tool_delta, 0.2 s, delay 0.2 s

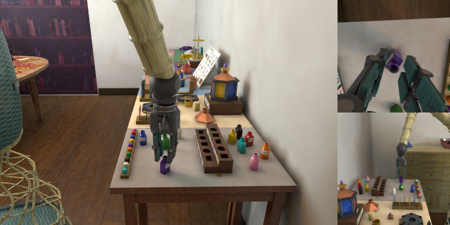R -11 424 664, 0 100 -1, -95 0 31, 28. Camera 494, 0 39 92, 100 0 0

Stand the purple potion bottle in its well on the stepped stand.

R500500500500500500472
